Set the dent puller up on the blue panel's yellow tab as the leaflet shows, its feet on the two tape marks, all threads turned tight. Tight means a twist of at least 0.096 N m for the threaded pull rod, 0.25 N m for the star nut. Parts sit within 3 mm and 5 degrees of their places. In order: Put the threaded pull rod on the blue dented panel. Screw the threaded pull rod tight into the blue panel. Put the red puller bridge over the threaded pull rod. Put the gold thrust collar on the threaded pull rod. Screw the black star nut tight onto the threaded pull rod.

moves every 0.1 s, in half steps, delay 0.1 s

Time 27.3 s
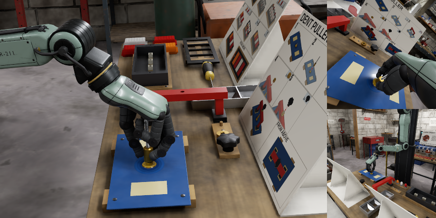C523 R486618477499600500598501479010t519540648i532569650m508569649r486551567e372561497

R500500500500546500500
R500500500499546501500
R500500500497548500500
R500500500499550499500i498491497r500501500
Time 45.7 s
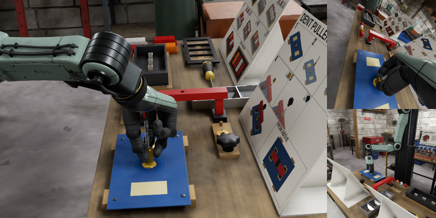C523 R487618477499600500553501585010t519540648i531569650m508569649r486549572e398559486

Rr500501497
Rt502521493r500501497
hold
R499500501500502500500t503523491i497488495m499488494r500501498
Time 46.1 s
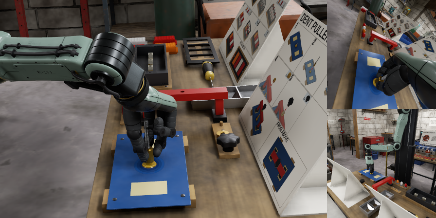C523 R487618477499600500551501586009t520541648i531569649m508569649r486550569e399559486

R499500501500520500500t503525490i497487495r500501499
R499500501500540500500r500501499
R500500500500550500500
R500500500500552500500
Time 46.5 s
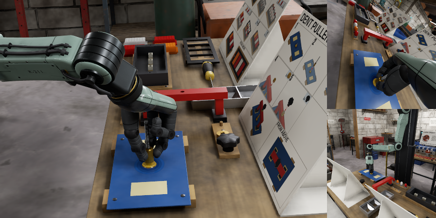C523 R487618477499600500571500570009t519541648i531569649m508569649r486552568e392561489

R500500500497554500500
R500500500497552500500
R500500500499540499500
R500500500500526500500t504522492i498488496m499489495
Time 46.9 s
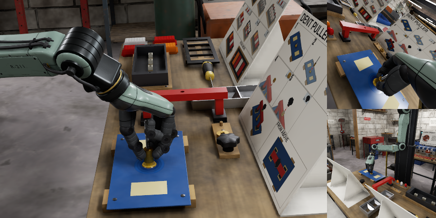C523 R486618477499600500592501540009t518541647i531569649m508569649r486552567e382561494

R500500500500518500500t504516495i498491497m499491496
R500500500500516500500t505519493i498490496m499490495
R500500500499518499500t506522492i497489495m500489494
R501500499499520499500t507525491i497488495m500487494
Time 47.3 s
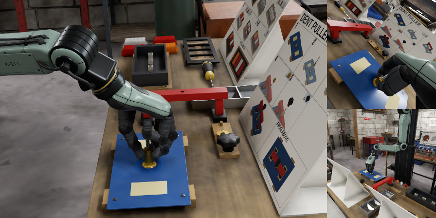C523 R486619477499600500596501526009t517541647i531568649m507569649r486552567e379561496

R500498500500532500500
R500500500500496500500
hold
R500500500
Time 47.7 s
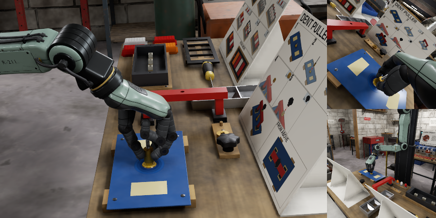C523 R486619477500600500597500524009t518541648i531569649m508568649r486552567e378561496

hold
hold
R500500500500524500500
R500500500500546500500
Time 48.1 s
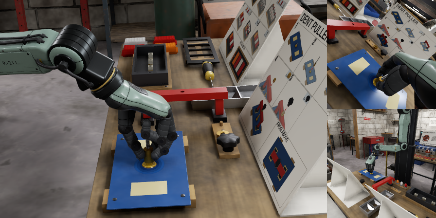C523 R486619477500600500598500522009t518541648i531569649m508569649r486552567e378561496

R499500501500550500500
R500500500500488500500
Rt509524491i497487495
hold
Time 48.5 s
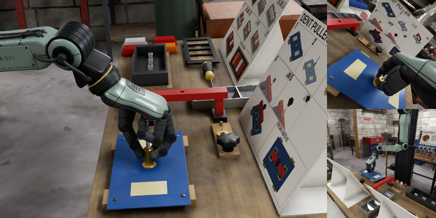C523 R486619477500600500599500511009t518541648i531569649m508569649r486552567e376561497

hold
hold
R500500500500524500500
R500500500500544500500
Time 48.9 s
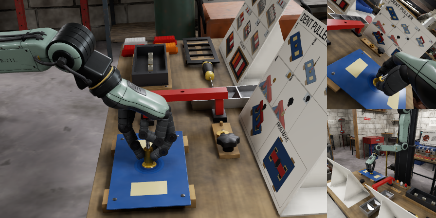C523 R486619477500600500599500510009t519541648i531569649m508568649r486552567e376561497

R500500500500548500500
R500500500500548500500
R499500499500548500500t510525491
R499500499500550500500
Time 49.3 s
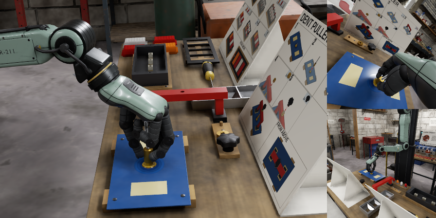C523 R486618477500600500595500470008t515542647i531567649m508571650r486552567e371561496

R500500497499550501500
R498500496499550501500t514524491m499484492
R498500496500552500500
R497500497500552500500
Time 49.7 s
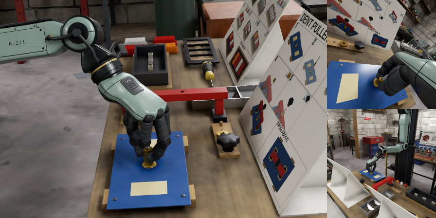C523 R487619477500600500577500436007t513542647i531566649m509570650r486552567e374561495

R497500497500552503500t517525490
R497500497500554503500t519525491m498484492
R496498496500552503500t521525491i497491496m497483492
R494500494500552503500
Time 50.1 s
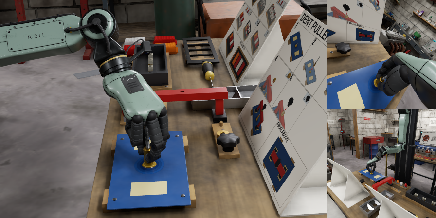C523 R487619477501600500552499414008t515542647i531564648m510573650r486552567e380561494

R493500493500554503500t513527489i497491496m498478490
R489498495500552503500t500517494i498493498m500482492
R489498500500534503500t497505499i499496499m499494498
Rt496498501i501500500m498502501
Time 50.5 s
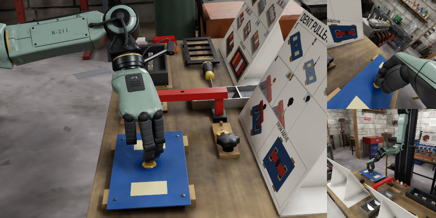C523 R488618476501600499515499401000t531547647i530563648m509570650r486552567e392561496

Rt496498500m499503500
Rt496497500i500501499m500503500
hold
Rt497497500i499501499m499503500
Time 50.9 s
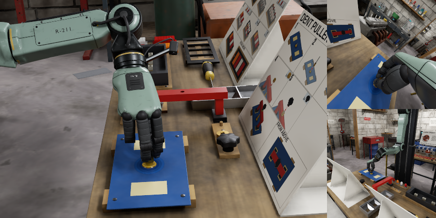C523 R487618477501600499514499401007t530544647i531566648m508573651r486552567e393561496

Rt495493500i500507500m500506499r500499502
Rt491486501i501515501m500508499r500498506
R494500500t489485501i500517501r500499506
Rt493491501i500511501r500499507
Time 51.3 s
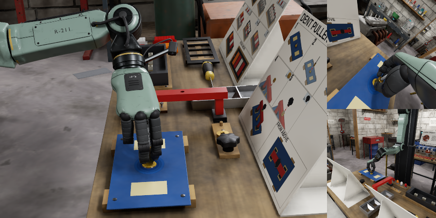C523 R486618477500600499514499401025t523534648i531577649m508580650r486550571e392561496

Rt497500501i499503501r500498507
R501502501t501511499i499495500m500497499r500499504
R501502501503486500500t501502500i500501500m501500500r500499503
R501502501503456500500t501503500i500499500m500497500
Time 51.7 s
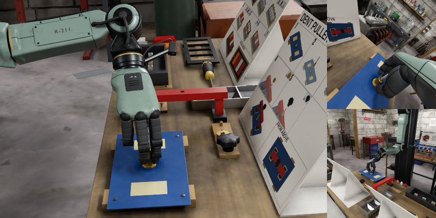C523 R487618477500600500519500402027t519535648i530581649m508580649r486548579e391561496

R499500499500432500500t500500501i500497501
R497498500499430499500i500497500
R499500499500438497500t500499500i500499500m500500501
R500500500501442499500t501510498i500496499m500495499r500501498
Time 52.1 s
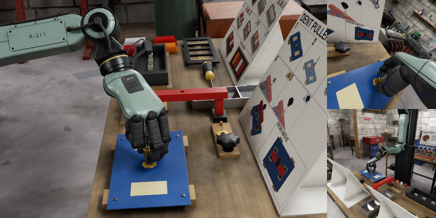C523 R486618477499600500563500423026t520534649i530579650m508579650r486548580e378561494

R500500500501444499500t500501500i500499500m500499500r500501500
R500500500500448497500t500503499m500498499
R499500499500450497500t499495501i500500501m500502501r500500501
R500500500501452499500t500497501
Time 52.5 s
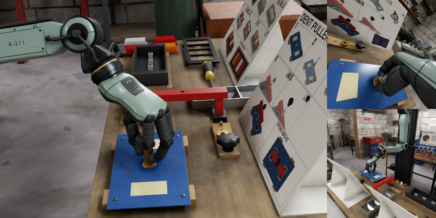C523 R486618477500600500589500455021t520537648i530578650m508576649r486549579e372561495

R500502500500454500500
R501500499500454500500
R501500499500454500500
R500500500501452499500
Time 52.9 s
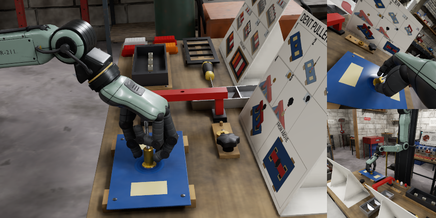C523 R487619477499600500599501489024t520534649i530577650m508578650r486549579e373561497

R499498499501452499500
R500498497500452500500t500503500i500497500m500498500
R501500499500448500500t500507500i500494500m500495500
R500502500501442501500i500493500m500495500
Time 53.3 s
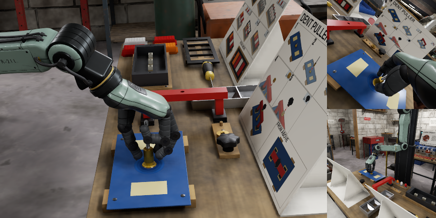C523 R487618477500600500596500528019t520537649i531575651m508576650r486549579e379561496

R500500500501440501500t500506500i500493500m500494500
R503498500500452500500t500500499i500493499m500494499
R503500500500476500500i500493499m500498500
R501500499t499513496i499494498m500497498r500500499
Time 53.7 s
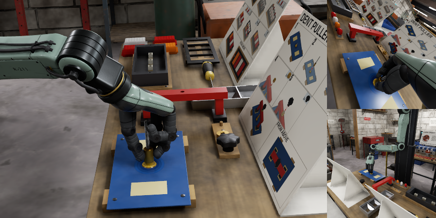C523 R487618477501600500581499558013t521537649i531568651m508570650r486549579e387561492

Rt500525492i498491496m500493496r500500496
Rt502534487i497487494m499489494
Rt502532488i497486494r500500496
R503498500499510501500r500500497
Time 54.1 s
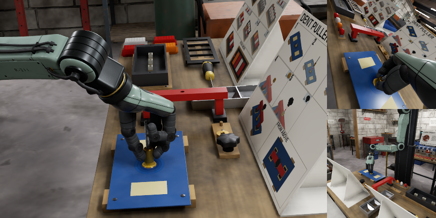C523 R486619477500600500581500558009t521541649i531568650m507569649r486549576e387561492

R501498501499530501500i497485494r500500497
R501498501500544500500r500501497
R503500500500550500500
R503498500499550499500r500501497
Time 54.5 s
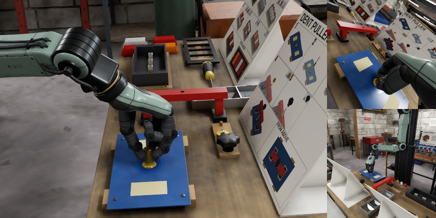C523 R486619477499600500595501532008t517542648i532567650m507570649r486550572e380561495

R503498500499550499500
R504498498499550499500t508529489m500487494r500501497
R504498498499550499500
R503498497499540499500
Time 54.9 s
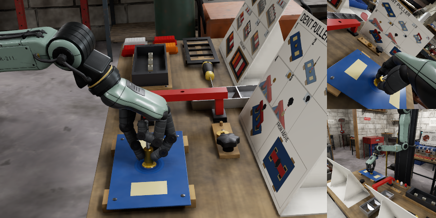C523 R486619477499600500600501500006t513543648i532565649m507571649r486551569e375561497

R504498496499520499500t514529489i496490496m500485494r500501499
hold
Rt516529489m500485493
R503498494500502500500
Rt518529489i497489495m499484493
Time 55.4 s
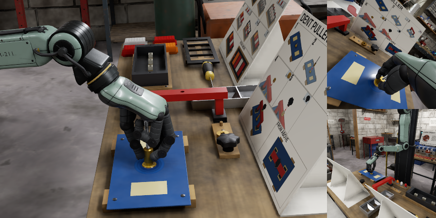C523 R486619477500600500599500487006t512543648i531565649m508572650r486552567e372561497

hold
Rt519529489
hold
Rt520530488i496489495
hold
Rt512517495i498493497m500491496
R503496494t501502500i500499500m500499500
Rt500499500i501500500m500501500
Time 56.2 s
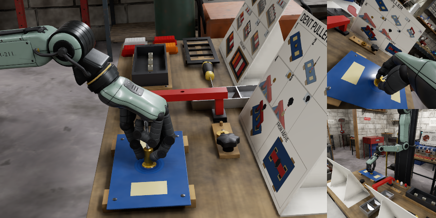C523 R486619477500600500599500487007t512542648i532565649m507572650r486552567e372561497

Ri500501500
Rt501500499
Ri499501499m500502500
Rt501497499i499504499m500505500
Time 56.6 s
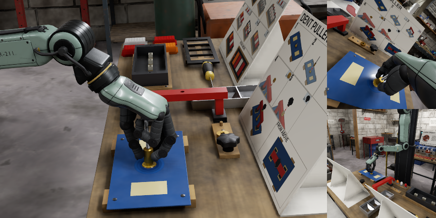C523 R487618477500600500599500486011t512540648i532567650m507572650r486552567e372561497

Rt504493500i500511500m500508500r500498505
R500498500t506497501i499507500m501502500r500499506
R500490500500490500500t505497501i499507500m501503500r500499506
R500478500500480500500t503496500i499505500m501505500r500499506
